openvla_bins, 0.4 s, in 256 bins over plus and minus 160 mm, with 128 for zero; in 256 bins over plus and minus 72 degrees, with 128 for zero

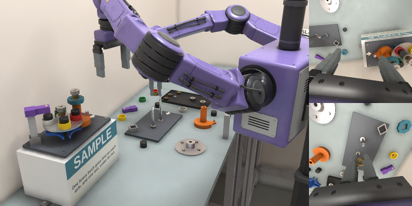R 5 -44 1323, 2 91 40, -100 3 -1, 18. L -126 -106 1056, 2 92 40, -66 31 -69, 94. Base. Camera 653, -1 -91 -41

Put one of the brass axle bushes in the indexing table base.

125 141 127 128 127 128 24 128 128 128 128 128 128 255 128 128 128
